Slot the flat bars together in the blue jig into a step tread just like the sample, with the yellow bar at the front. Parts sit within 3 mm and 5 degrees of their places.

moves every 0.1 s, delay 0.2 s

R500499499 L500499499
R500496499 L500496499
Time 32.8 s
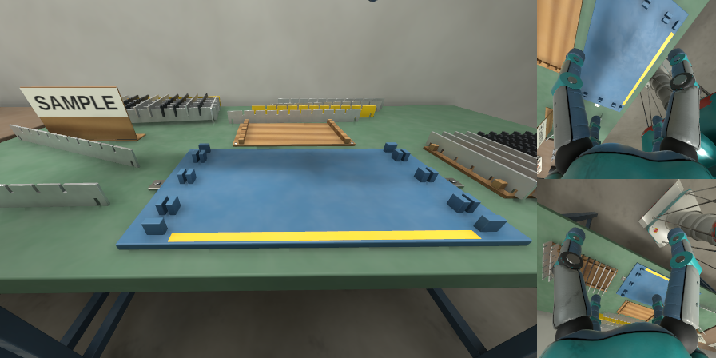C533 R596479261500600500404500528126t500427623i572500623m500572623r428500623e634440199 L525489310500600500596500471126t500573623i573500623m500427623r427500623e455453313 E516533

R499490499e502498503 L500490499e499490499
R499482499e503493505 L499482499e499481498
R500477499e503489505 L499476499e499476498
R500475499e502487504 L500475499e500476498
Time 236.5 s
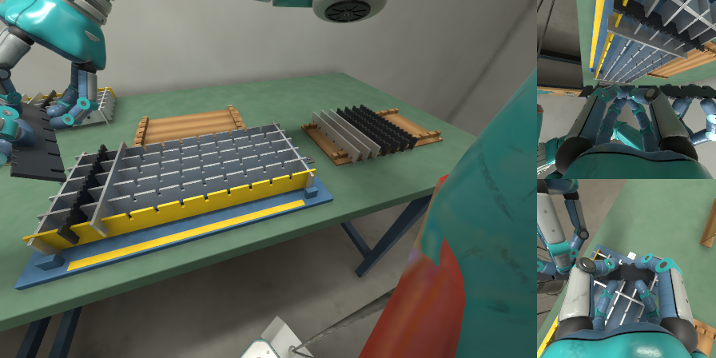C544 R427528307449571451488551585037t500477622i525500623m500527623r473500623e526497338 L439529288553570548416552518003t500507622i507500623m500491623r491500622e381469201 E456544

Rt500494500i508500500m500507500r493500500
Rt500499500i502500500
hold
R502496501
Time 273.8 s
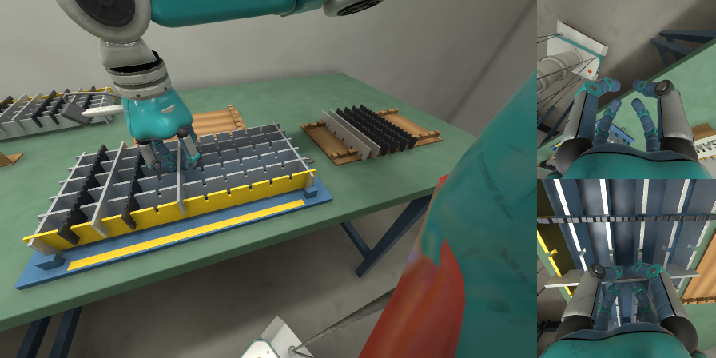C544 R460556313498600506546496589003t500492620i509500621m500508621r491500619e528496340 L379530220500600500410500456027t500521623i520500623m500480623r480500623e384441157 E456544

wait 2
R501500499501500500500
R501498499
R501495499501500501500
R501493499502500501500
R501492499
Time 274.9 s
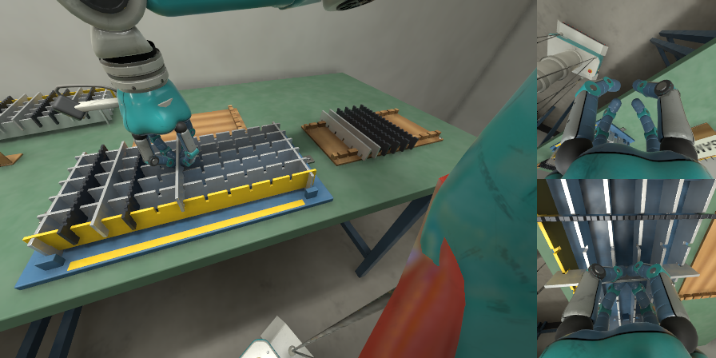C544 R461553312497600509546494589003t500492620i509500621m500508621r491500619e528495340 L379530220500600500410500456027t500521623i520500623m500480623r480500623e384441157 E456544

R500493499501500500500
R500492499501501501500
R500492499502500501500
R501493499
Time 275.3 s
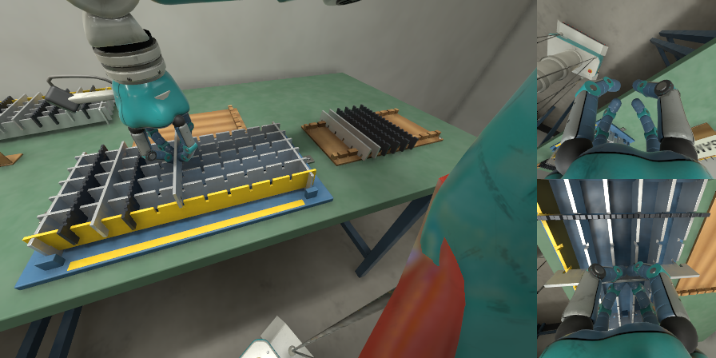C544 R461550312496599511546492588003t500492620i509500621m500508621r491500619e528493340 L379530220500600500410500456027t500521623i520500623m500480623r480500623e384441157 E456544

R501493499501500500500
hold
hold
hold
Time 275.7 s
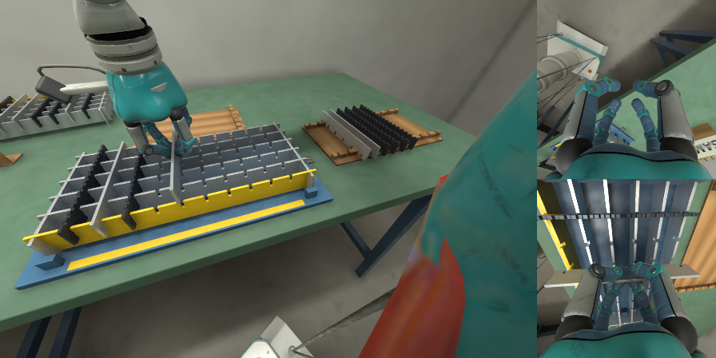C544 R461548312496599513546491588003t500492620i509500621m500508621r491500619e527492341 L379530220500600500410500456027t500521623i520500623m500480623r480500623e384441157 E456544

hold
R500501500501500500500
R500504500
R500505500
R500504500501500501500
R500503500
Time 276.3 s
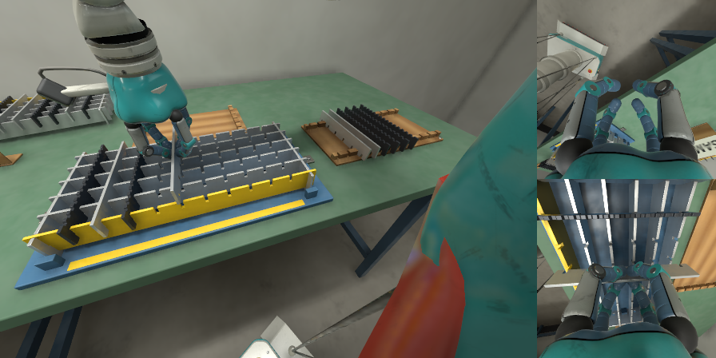C544 R461549312496599514546490588003t500492620i509500621m500508621r491500619e527492340 L379530220500600500410500456027t500521623i520500623m500480623r480500623e384441157 E456544

R502503499
R504503499
R503502500
R500503500
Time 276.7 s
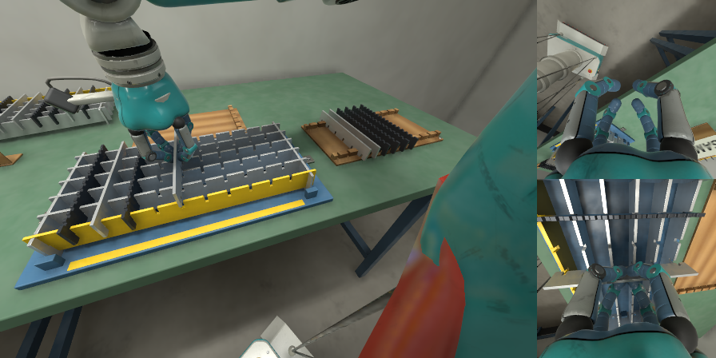C544 R461551313495599514546490588003t500492620i509500621m500508621r491500619e527493340 L379530220500600500410500456027t500521623i520500623m500480623r480500623e384441157 E456544

R499504501
R501504500
R504502499
R504502499
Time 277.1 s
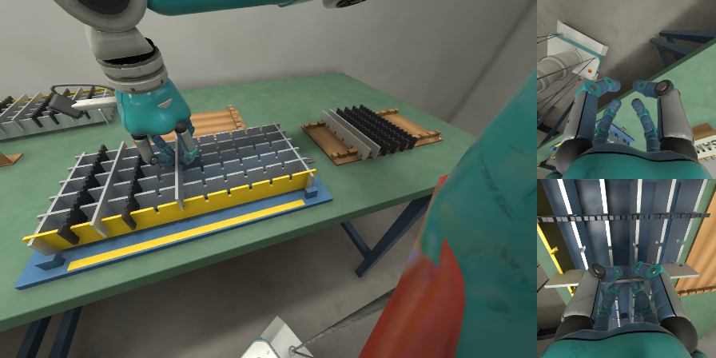C544 R460552313495599514546490588003t500492620i509500621m500508621r491500619e527494340 L379530220500600500410500456027t500521623i520500623m500480623r480500623e384441157 E456544

R502503500
R500504501
R501503501499500499500
R503504500498500499500
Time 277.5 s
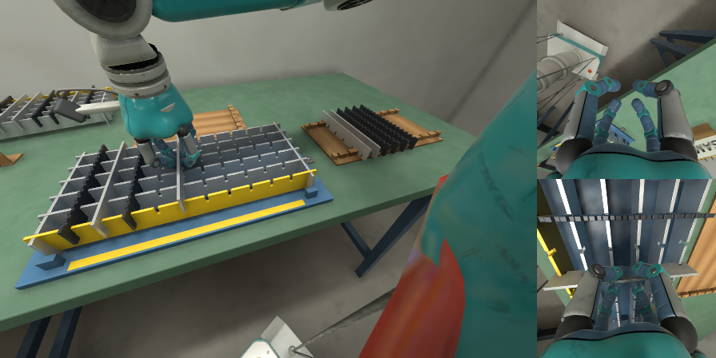C544 R461554313495599514546490588003t500492620i509500621m500508621r491500619e528495340 L379530220500600500410500456027t500521623i520500623m500480623r480500623e384441157 E456544

R503505501497501498500
R502507501495501498500
R501499500500500500500t500507496i488500493m500488493r510500494
Rt500501500i499500500m500499500r501500500
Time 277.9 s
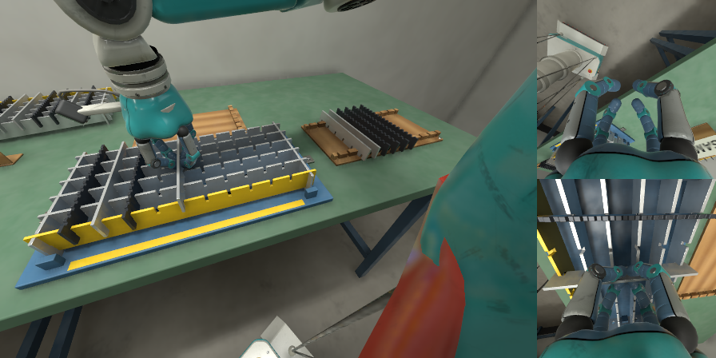C544 R461554313496599512546492588003t500492620i509500620m500508621r491500619e528495340 L379530220500600500410500456027t500521623i520500623m500480623r480500623e384441157 E456544

Rt500498500i501500500m500501500r499500500
Rt500497500i503500500m500503500r497500500
hold
hold
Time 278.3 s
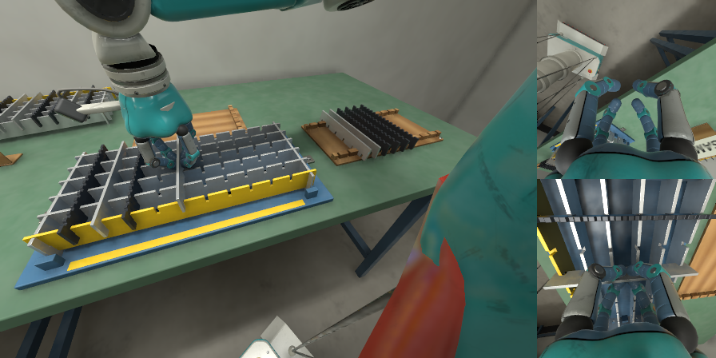C544 R461554313496599511546492588006t500490621i510500621m500510621r490500620e528495340 L379530220500600500410500456027t500521623i520500623m500480623r480500623e384441157 E456544

hold
Rt500499499i502500500m500501500
Rm500501500r501500500
R500497500499500500500
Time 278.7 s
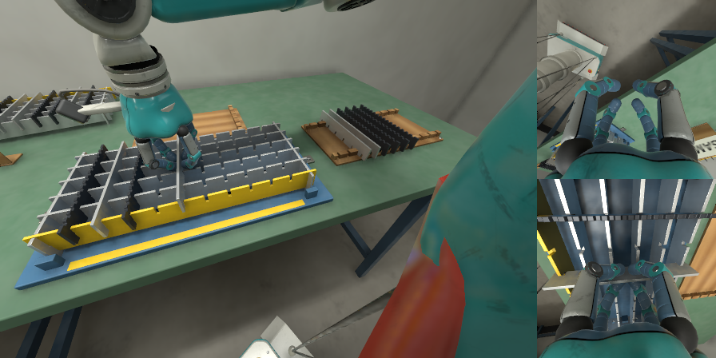C544 R461554313496599511546492588010t500488621i512500621m500512621r488500619e528495340 L379530220500600500410500456027t500521623i520500623m500480623r480500623e384441157 E456544

R500495500497500499500
R500494500495499498500
R500495500494499497500t500500501
R500495500494500498500
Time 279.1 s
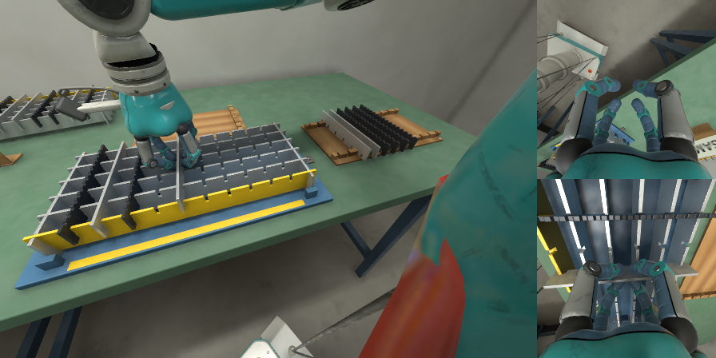C544 R461553313496599509546493589012t500487620i514500621m500512621r489500619e528494340 L379530220500600500410500456027t500521623i520500623m500480623r480500623e384441157 E456544

R500496500495500498500
hold
R501498499499500500500
Rt500499501i504500503m500503502r496500503
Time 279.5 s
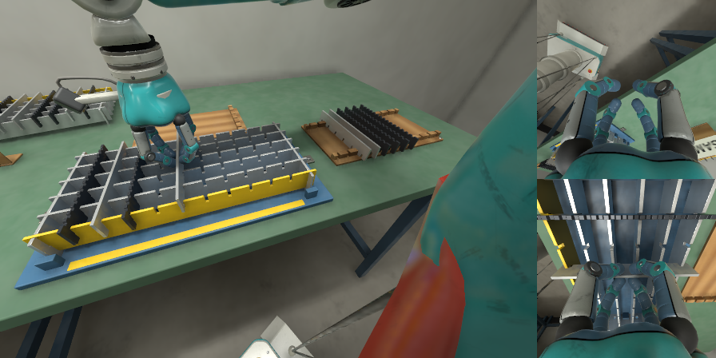C544 R461552313500600501545499589012t500487621i514500621m500512621r489500619e528494340 L379530220500600500410500456027t500521623i520500623m500480623r480500623e384441157 E456544

Rt500501502i500500502m500499502r497500504
Ri499500502r498500503
Rt500503501i496500501m500497501r502500502
Rt500504500i495500500m500495500r504500500
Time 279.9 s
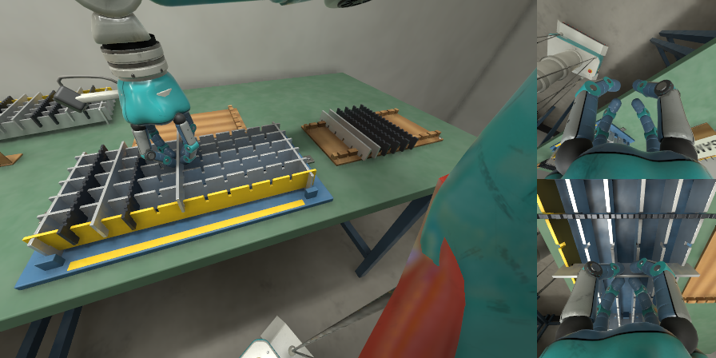C544 R461552313500600500545500589014t500486622i516500623m500514622r486500622e528494340 L379530220500600500410500456027t500521623i520500623m500480623r480500623e384441157 E456544

Rt500505500i494500500m500495500r505500500
Rt500499500i494500500m500494500r506500500
Rt500499500m500500499r505500500
Rt500507496i492500495m500491494r508500495
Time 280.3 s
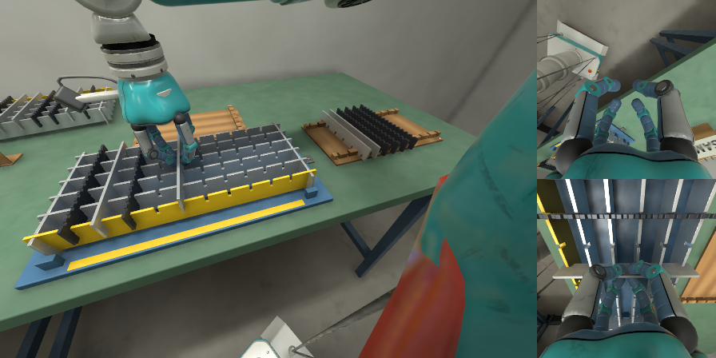C544 R461552313500600500545500589008t500489624i512500624m500511624r489500623e528494340 L379530220500600500410500456027t500521623i520500623m500480623r480500623e384441157 E456544

Rt500515492i481500487m500481487r517500488
Rt500521487i473500479m500472480r525500480
Ri473500479m500473480r525500480
Ri474500480
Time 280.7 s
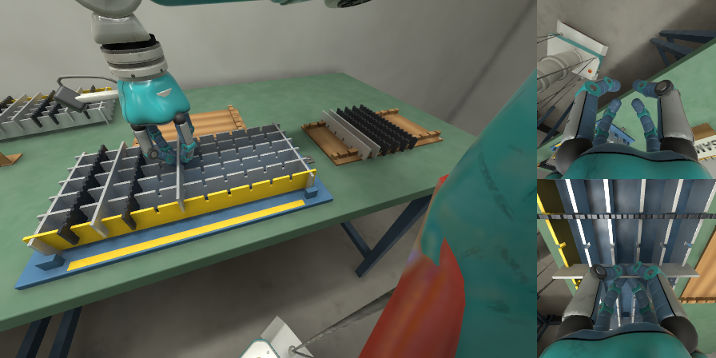C544 R461552313500600500545500589005t500491623i509500623m500509623r491500623e528494340 L379530220500600500410500456027t500521623i520500623m500480623r480500623e384441157 E456544

Rm500474481r524500482
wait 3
R501499499
R501499498500500499500
R501500498
R501500499
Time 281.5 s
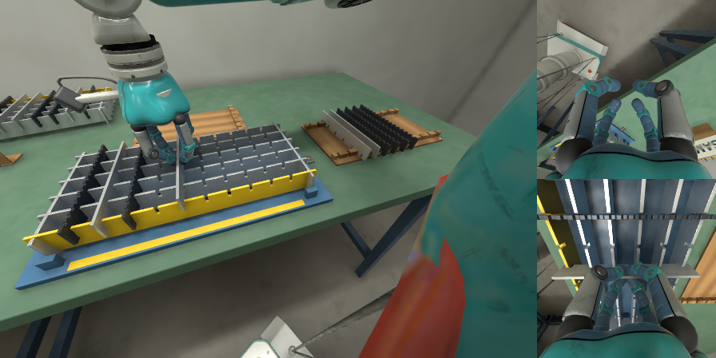C544 R461552313500600500545500589003t500492622i509500623m500508622r492500622e528494340 L379530220500600500410500456027t500521623i520500623m500480623r480500623e384441157 E456544

R500501500
R500502500
R500503500
R501504499t500517489i476500482m500476484r522500484
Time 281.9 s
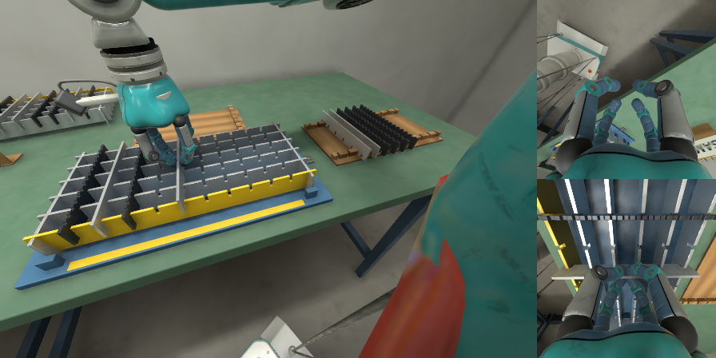C544 R461553312501600500545500589003t500492622i509500623m500508622r492500622e528494340 L379530220500600500410500456027t500521623i520500623m500480623r480500623e384441157 E456544

R501502499t500508496i488500493m500489494r511500494
Rt500499500i501500500m500501500r499500500
Rt500498500i502500500m500502500r498500500
Rt500497500i503500500m500503500r497500500
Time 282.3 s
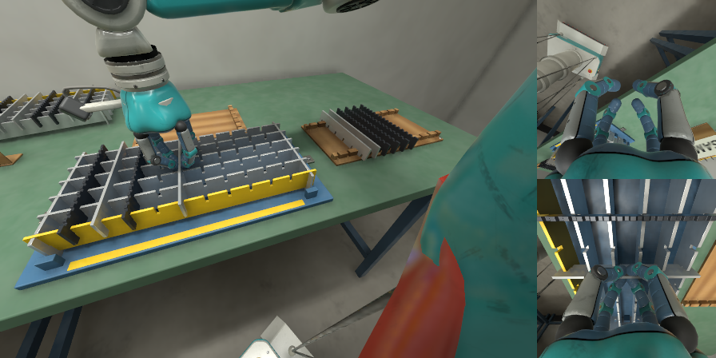C544 R461554312501600500545500589004t500491623i509500623m500509623r491500623e528495340 L379530220500600500410500456027t500521623i520500623m500480623r480500623e384441157 E456544

hold
Rt500498500i502500500
R501498500
R501497500t500491500i509500500m500508500r492500500
R500495499t500493500i506500500m500503500r497500500
R500491499t500493500i507500500m500503500r497500500
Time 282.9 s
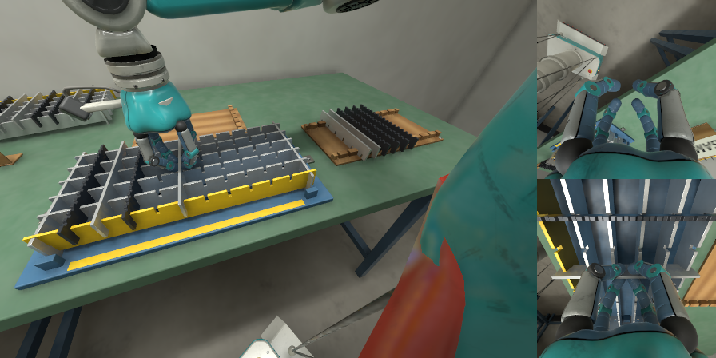C544 R461554312501600500545500589010t500488623i512500623m500512623r488500623e528495340 L379530220500600500410500456027t500521623i520500623m500480623r480500623e384441157 E456544

R501487499t500495501i505500501m500502501
R511485504t500499501i500500501r499500501
R525487511t500502501i498500501
R540490517500500501500t500503500
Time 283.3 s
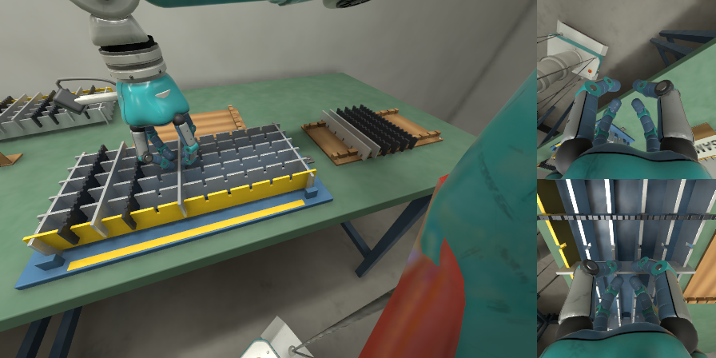C544 R461551312501600500545500589021t500481622i519500623m500515623r485500623e528493340 L379530220500600500410500456027t500521623i520500623m500480623r480500623e384441157 E456544

R550493521i498500500
R554494523
R556495524499500500500t500501500
R557496525
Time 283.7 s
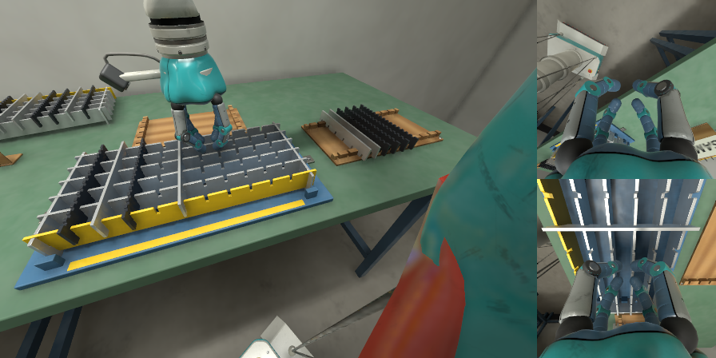C544 R476547319499600500545500589020t500483623i517500624m500516623r484500623e544490346 L379530220500600500410500456027t500521623i520500623m500480623r480500623e384441157 E456544

R557497525499500501500
R556498525
R556498525
R557498525
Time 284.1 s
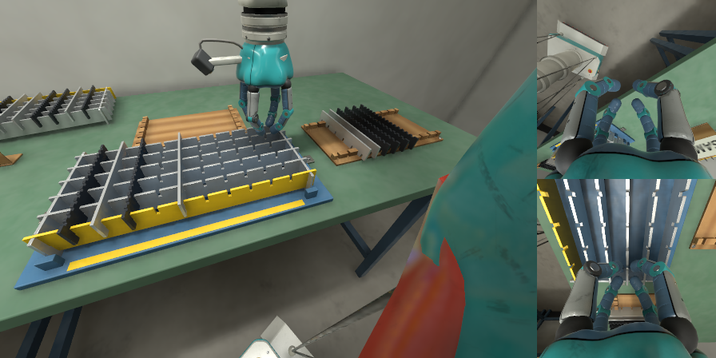C544 R500546330498600499545501589019t500484623i516500623m500516623r484500623e571482346 L379530220500600500410500456027t500521623i520500623m500480623r480500623e384441157 E456544

R557498525
R557499524499500501500
R557499525
R556499525
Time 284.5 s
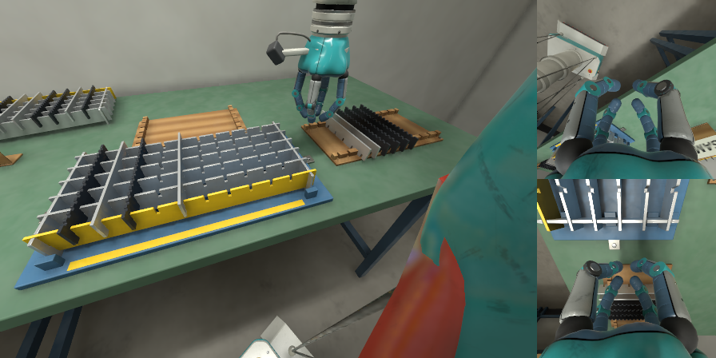C544 R524546341498600500545501589019t500484623i516500623m500516623r484500623e594469339 L379530220500600500410500456027t500521623i520500623m500480623r480500623e384441157 E456544

R556500525500499500500
R556501525
R555501525500500501500
R549501522
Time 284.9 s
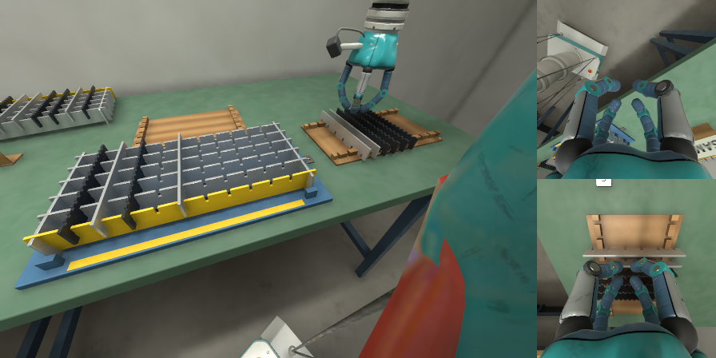C544 R548547352497600499545503589019t500484623i516500623m500516623r484500623e607454328 L379530220500600500410500456027t500521623i520500623m500480623r480500623e384441157 E456544

R541502518
R530503513
R520503508
R511501504
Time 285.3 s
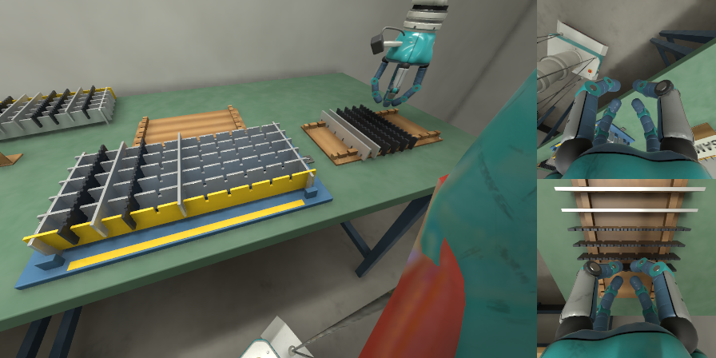C544 R569548362495600499545503589019t500484623i516500623m500516623r484500623e609447322 L379530220500600500410500456027t500521623i520500623m500480623r480500623e384441157 E456544

hold
hold
R499506500499500500500
R498514500
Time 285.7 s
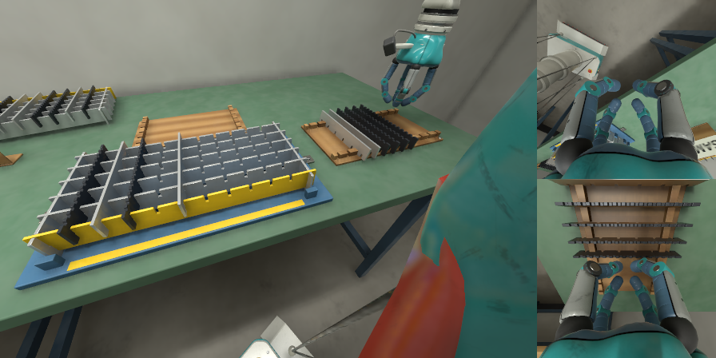C544 R575549365495600499545503589019t500484623i516500623m500516623r484500623e610446321 L379530220500600500410500456027t500521623i520500623m500480623r480500623e384441157 E456544

R498522499
R499525499
R499520499
R500513500t500504500i495500500m500496500r505500500
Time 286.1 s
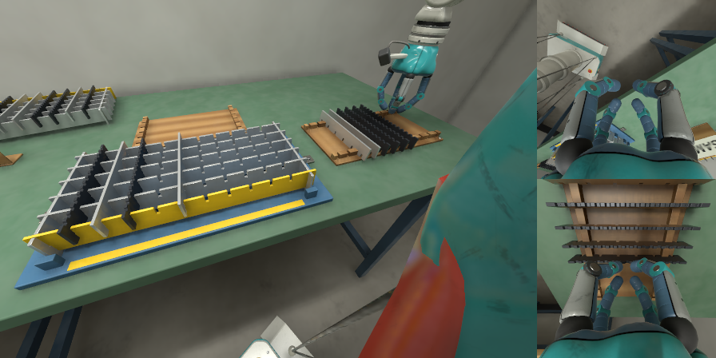C544 R574555364495600498545504589019t500484623i516500623m500516623r484500623e609451324 L379530220500600500410500456027t500521623i520500623m500480623r480500623e384441157 E456544

R500506500i494500500m500495500r506500500
Rt500505500m500495500
R500499499t500505500i494500499m500494499r506500499
Rt500505500i494500499m500494499r506500499
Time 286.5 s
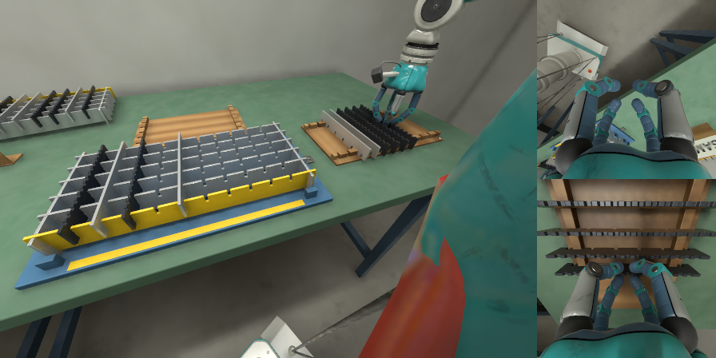C544 R574562364495600498545504589014t500487623i514500624m500514623r487500624e609456326 L379530220500600500410500456027t500521623i520500623m500480623r480500623e384441157 E456544

Rt500501500i498500499m500498499r502500499
R500499500500499500500t500507495i488500493m500489493r512500493
Rt500514490i478500485m500479486r522500485
R500498500t500519487i472500479m500473480r528500479
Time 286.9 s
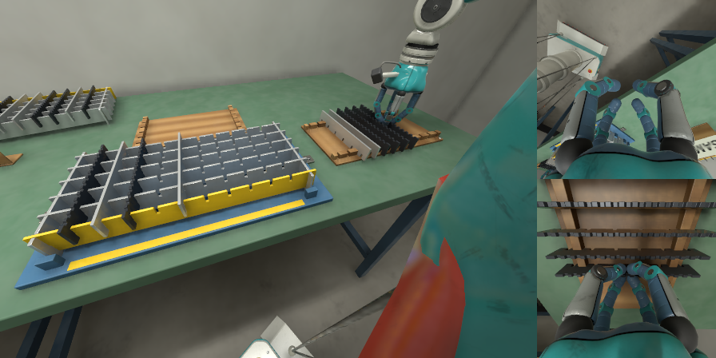C544 R573562364495600498545504589007t500490624i510500624m500510624r490500624e609456326 L379530220500600500410500456027t500521623i520500623m500480623r480500623e384441157 E456544

R500492500t500517488i474500480r526500480
R500485499m500475482
R495477497t500516489
R487472494
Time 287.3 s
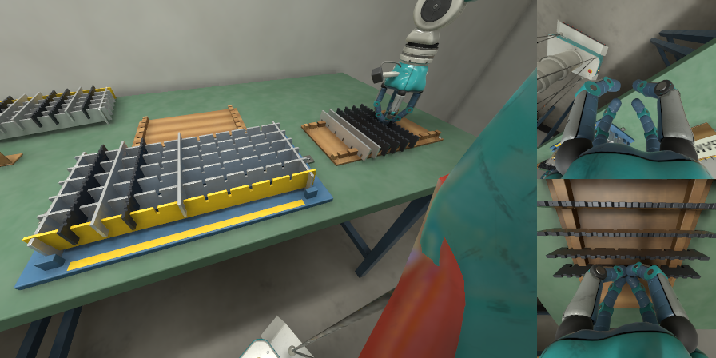C544 R573561364495600498544504590003t500492622i508500622m500508622r492500622e609455326 L379530220500600500410500456027t500521623i520500623m500480623r480500623e384441157 E456544

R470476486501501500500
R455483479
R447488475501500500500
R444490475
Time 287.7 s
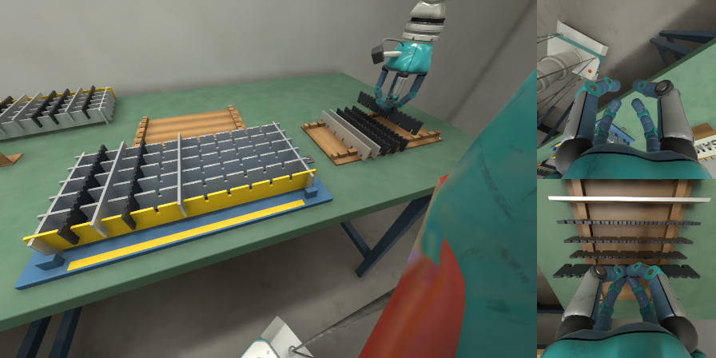C544 R567551361495600499544503590003t500492622i508500622m500508622r492500622e609450324 L379530220500600500410500456027t500521623i520500623m500480623r480500623e384441157 E456544

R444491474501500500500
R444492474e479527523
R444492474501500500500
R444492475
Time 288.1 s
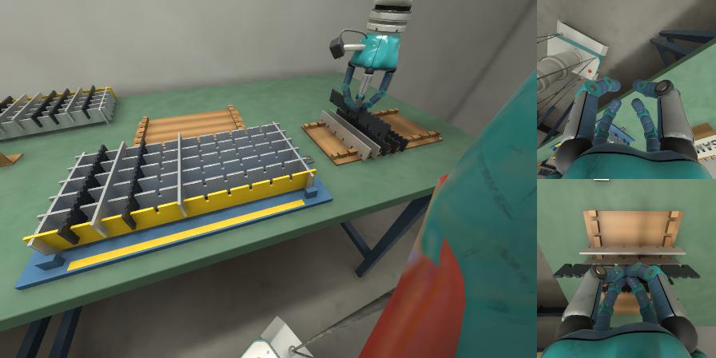C544 R543546351496600500544502590003t500492622i508500622m500508622r492500622e606457329 L379530220500600500410500456027t500521623i520500623m500480623r480500623e384441157 E456544

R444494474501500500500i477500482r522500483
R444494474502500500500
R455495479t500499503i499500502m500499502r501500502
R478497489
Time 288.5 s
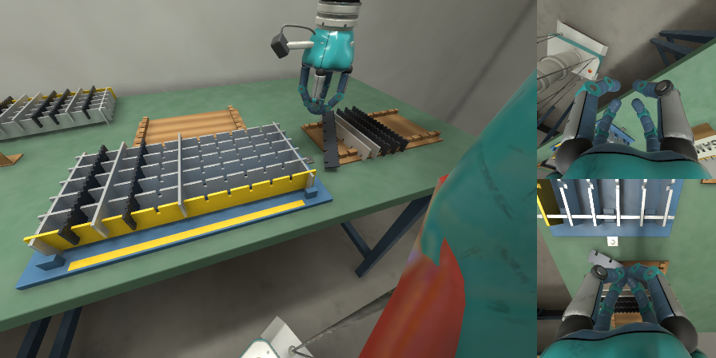C544 R519544340496600501544500590000t500495620i506500621m500506621r495500621e591471340 L379530220500600500410500456027t500521623i520500623m500480623r480500623e384441157 E456544

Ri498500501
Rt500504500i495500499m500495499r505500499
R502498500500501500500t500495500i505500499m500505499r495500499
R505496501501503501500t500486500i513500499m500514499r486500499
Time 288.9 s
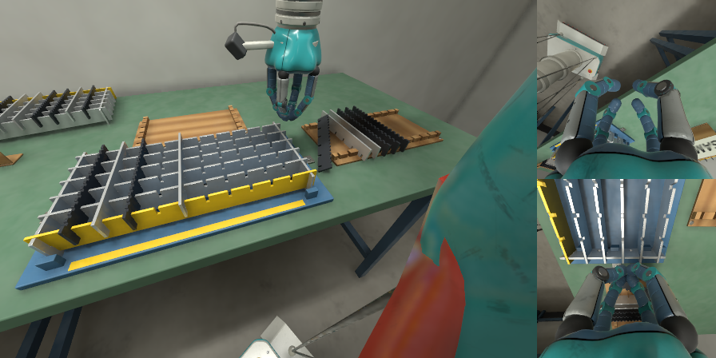C544 R507543334497600503544499590002t500492623i508500624m500508624r492500624e580478345 L379530220500600500410500456027t500521623i520500623m500480623r480500623e384441157 E456544

R513496503501505503500i513500499
R524500506502510505500
R534504510503515508500
R542510513503519510500
